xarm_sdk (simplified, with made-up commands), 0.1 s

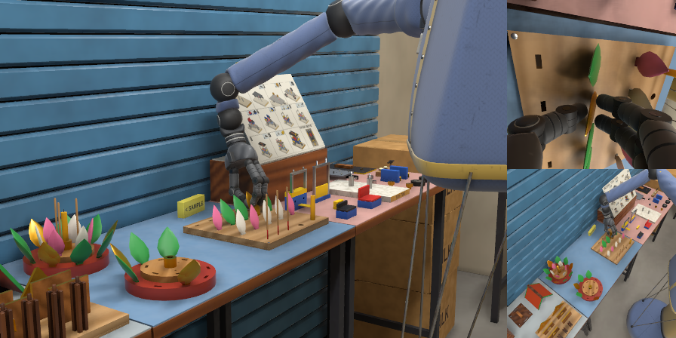R 590 -536 40, -31 33 -89, -81 39 43, 10, tips 0 -17 176, 15 15 178, -15 16 178. Base. Camera 274 1370 503, 16 -97 -19, -99 -16 -1
arm.set_servo_cartesian([590.3, -535.9, 40.0, 154.3, 8.8, -119.8])
arm.set_gripper_position(56)
arm.move_thumb(0.0, -17.0, 176.0)
arm.move_index(15.2, 15.5, 177.6)
arm.move_middle(-15.2, 15.5, 177.7)
base.move(0.0, 0.0, 0.0)

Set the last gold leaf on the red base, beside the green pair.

arm.set_servo_cartesian([588.3, -535.3, 36.4, 153.7, 8.7, -119.9])
arm.set_gripper_position(18)
arm.move_thumb(0.0, -14.0, 176.1)
arm.move_index(15.2, 12.2, 177.9)
arm.move_middle(-15.2, 12.2, 177.9)
